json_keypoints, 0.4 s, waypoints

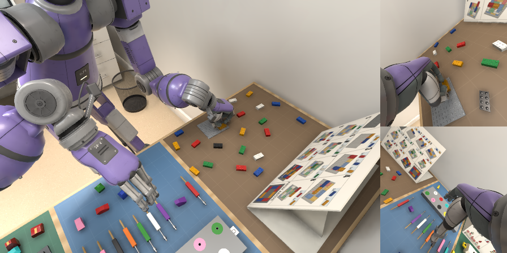R 419 -206 225, 0 0 -100, 100 0 0, 96, tips 15 -12 123, 21 106 124, 4 106 125, -13 107 122. L 440 211 14, 0 0 -100, -43 -90 0, 3, tips 18 -34 107, 18 -60 108, 6 -44 74, -10 -40 66. Base. Camera 658 -331 655, -37 55 -75, 85 52 -4
{"right": {"points": [418.7, -206.2, 345.1, 360.8, -206.1, 225.1, 476.8, -206.1, 225.1], "thumb": [14.9, -12.0, 123.1], "index": [21.1, 105.6, 124.2], "middle": [3.9, 106.3, 125.3], "ring": [-12.6, 106.7, 121.6]}, "left": {"points": [440.8, 210.8, 133.8, 435.3, 200.4, 13.8, 445.4, 221.5, 13.8], "thumb": [17.7, -33.6, 106.5], "index": [18.2, -60.4, 107.5], "middle": [6.4, -43.6, 74.3], "ring": [-10.0, -40.2, 66.0]}, "base": [0.0, 0.0, 0.000]}

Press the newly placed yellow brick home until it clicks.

{"right": {"points": [418.6, -205.9, 345.1, 360.6, -205.9, 225.1, 476.6, -205.8, 225.2]}, "left": {"points": [439.1, 211.1, 112.4, 433.5, 200.6, -7.6, 443.7, 221.8, -7.6], "thumb": [17.5, -32.6, 105.7], "index": [17.6, -61.6, 107.7], "middle": [6.5, -43.6, 74.7], "ring": [-10.0, -40.9, 66.1]}, "base": [0.3, 0.3, 0.000]}
